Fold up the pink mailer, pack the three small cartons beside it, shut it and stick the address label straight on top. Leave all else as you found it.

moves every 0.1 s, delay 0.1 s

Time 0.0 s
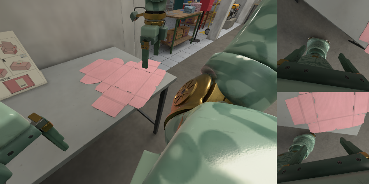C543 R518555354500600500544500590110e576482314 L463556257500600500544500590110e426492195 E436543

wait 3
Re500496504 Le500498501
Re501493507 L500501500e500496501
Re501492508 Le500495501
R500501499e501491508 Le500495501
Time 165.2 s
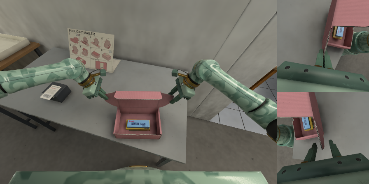C552 R547624333458591499501502600040e614580276 L464622336542591499498500400002e391554286 E500552

hold
R500500499500500500460
hold
R500499500
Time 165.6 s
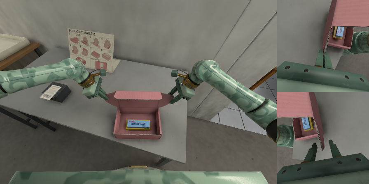C552 R547624333458591499502502600026e614580276 L464622336542591499498500400002e391554286 E500552

hold
R499499499501501500500 L500499499500499500500
R499499496501507500500 L500499496500493500500
R499499493500514500500 L501499493500486500500
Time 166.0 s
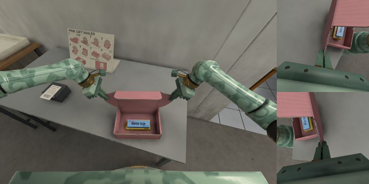C552 R547624332458591501504501600002e614580275 L463622336542591500501500400002e391554286 E500552

R498499490500519500500 L502500490500481500500e491494492
R497500490500523500500 L503500489500477500500
R496500493499526500500 L504500493500475500500
R495500497499526500500e500507494 L505500497500474500500
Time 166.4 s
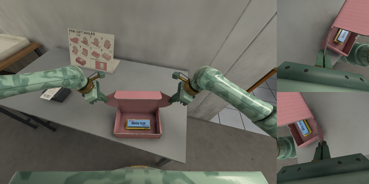C552 R546624329461591514535500594002e618581270 L464622332540591514532501405002e387553283 E500552

R494500499500527500500e495509496 L506500499500473500500
R493500500500527500500 L507500500500473500500
R492500501500527500500 L508500501500473500500
R491500502500527500500 L509500502500473500500
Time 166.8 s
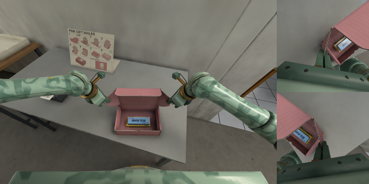C552 R543624328470591529570501572002e617584268 L467622332531591529568501426002e388553283 E500552

R490500504500527500500 L510499503500473500500
R490500505500527500500 L511499504500473500500
R490500505500526500500 L511500505500474500500
R490500506500525500500 L510500506500475500500
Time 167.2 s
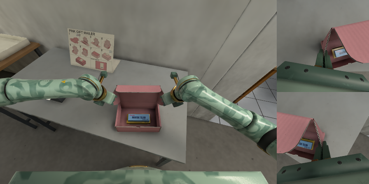C552 R539624330484591538593500538003e609589272 L472622333516591539592501460003e395557289 E500552

R490500508500524500500 L510500507500476500500
R490500509501523500500 L510500508501477500500e524501516
R491502508503521500500 L509501507504479499500e523502514
R493503505506518500500 L508503505507483499500
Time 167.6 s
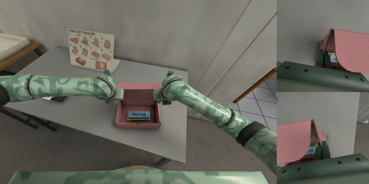C552 R534625334499591542600500503003e597593277 L476623337502590543600501495003e405559296 E500552

R497506501511511500500 L504505502512490500500
R499510497516504500500 L500509498516495500500
R501513496518502499500 L500512496518497501500
R501514497519501499500 L499513497519498501500
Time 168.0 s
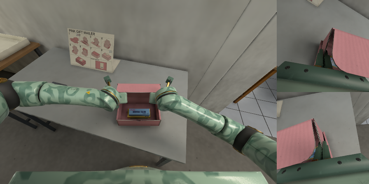C552 R532627334504580560600502490003e594597274 L478625337498579561600498506003e409563297 E500552

R501516498520501499500 L499515499519498500500
R501516499520501499500 L499516499519498500500e508524490
R502516500518501499500 L498516500518498500500e509522491
R502516501517501500500 L498516501517498500500
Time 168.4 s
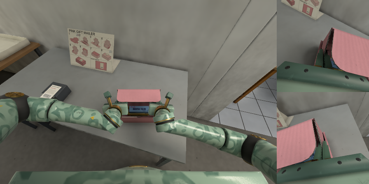C552 R532634334505558581600504491002e598599267 L478632337497557582600496506003e411574292 E500552

R502516499516501499500 L498516499517499500500
R501514496514501499500 L498514497514499499500e506527482
R501509496508501500500 L498509496508498499500
L498504497
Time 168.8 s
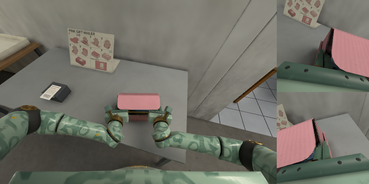C552 R532639333504537593600506493002e598601263 L478637336497535594600495505003e415584287 E500552

hold
hold
R502501500499501500526
L498502500499499500500
hold
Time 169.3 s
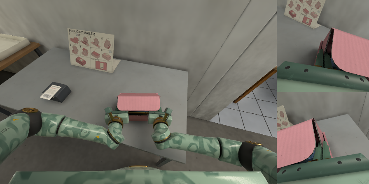C552 R532640333504536593600506493017e597602263 L478637336497534594600495505003e415586285 E500552

hold
R500495487
R502487466e511502483
R514486463497495497540e527491485
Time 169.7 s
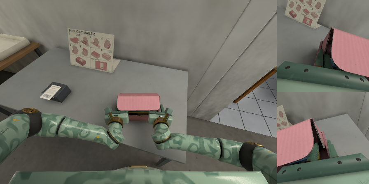C552 R533639330505537593600506492028e598602261 L478637336496534594600495506002e415586285 E500552

R531492480492489494540e547471496
R533493496488484491540
R520488502486479489537
R507483503484478489500
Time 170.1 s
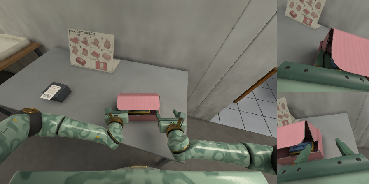C552 R543634320495547588600498507086e615592259 L477638336496534594600495506002e415586285 E500552

R502478504484478489500 L499501500
R500477504484477489500e518454522
R501476504484477488500
R501476503484477488500
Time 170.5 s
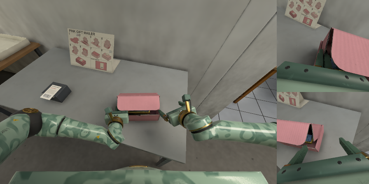C552 R545626322477568570590487542106e626572267 L478637336496534594600495506002e415586285 E500552

R499477502483477489500
R493481503483478489500
R485486505484478489500
R476492507484477489500
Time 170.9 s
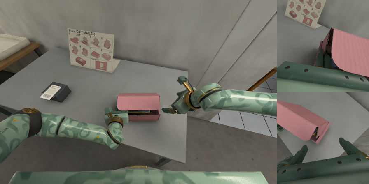C552 R544617323471586542568487573106e627556276 L478637336496534594600495506002e415586285 E500552

R470496508484477488500
R467499507484477488500
R467499507484478489500
R467499507484478489500
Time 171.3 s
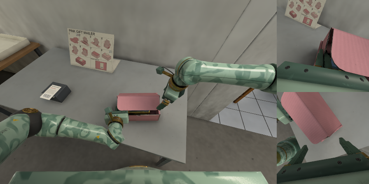C552 R533615326478597510536498593106e611550294 L478637336496534594600495506002e415586285 E500552

R468499508485478489500
R471504506488481490500
R475511504491487493500
R480519503495493496500
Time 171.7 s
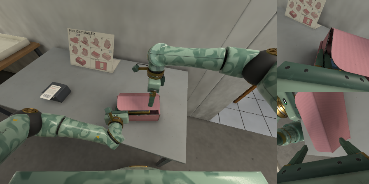C552 R519616330496599483505517598106e585548306 L478637336496534594600495506002e415586285 E500552

R485526501
R490525500502501500491
R496516501506501501500
R500507501506500501500 L500501500499500499526
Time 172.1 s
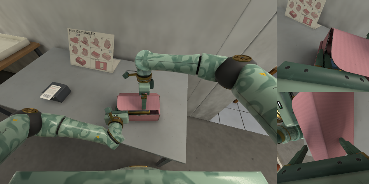C552 R512626330501598479500521598101e572554307 L478637336496534594600495506002e415586285 E500552

R501504500
hold
hold
L500494489
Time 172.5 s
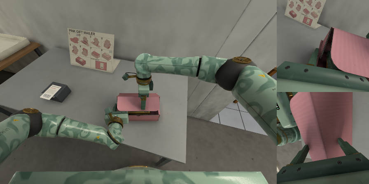C552 R511627331500599483499517599097e573554307 L478638336496534594600495506028e415587285 E500552

L499487469
R501504500502501499500 L490485465499505499500
L473492477499513500500e457477490
L472496489500514500500e459473490
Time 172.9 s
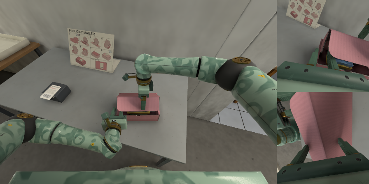C552 R511627331500599484500516599097e573555307 L476634326499535594600495503028e409587281 E500552

L485499496
L497500499500502500500
hold
hold
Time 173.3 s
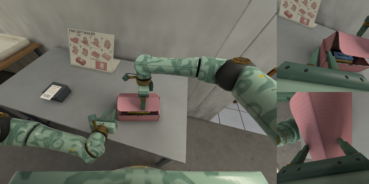C552 R511628331501599484500516599097e573555307 L469633324511535593599495490028e399580278 E500552

hold
R501504500506500500493 L479500499500510500500e472479488
R501508500513500500486 L462500499500519500500e452462476
R500509499515500500500 L471499498500514500500e467472481
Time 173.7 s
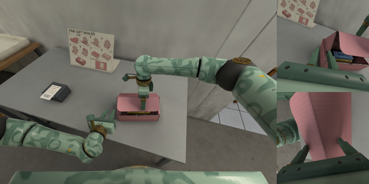C552 R511628331500599488500512599092e574555307 L465633324517535592599495484028e394577276 E500552

R500510499515500500490 L490500498
R501510501515500500490 L500500500500501500500
R502510501515500500490
R501510501516500500500
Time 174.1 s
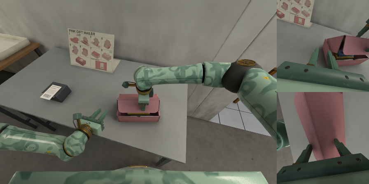C552 R511632331500599512500488599073e578556306 L458633323528535589596495472028e385570271 E500552

R500510501516500500494
R500509502515500500496
R501510501514500500497
R501511499512500500500
